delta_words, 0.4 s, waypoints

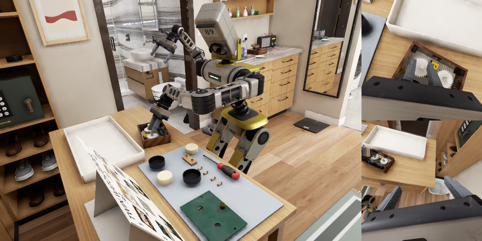R -159 253 1461, -63 68 -38, -72 -33 62, 110. L -188 519 1007, -51 80 -33, -55 -1 83, 28. Base. Camera 1408, -4 43 90, 100 8 0

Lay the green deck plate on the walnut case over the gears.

R right 0 L right 68 up 23 near 118 tipnear 1 ccw 5 tipleft 1 B500500500
